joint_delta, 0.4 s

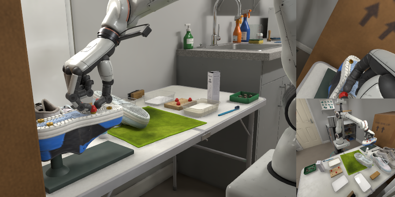R joints -22 8 101 22 68 -99, 502 327 857, -2 2 -100, 10 99 2, 1, tips 24 49 154, 26 81 156, 9 62 97, -14 58 87, -30 57 78. Torso joints 282. Base. Camera -112 767 1072, 66 -71 -24, -74 -67 -3

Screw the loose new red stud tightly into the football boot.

R449401616462246910499t501506498i500494497m500501495r499501496l500501497 B500500500
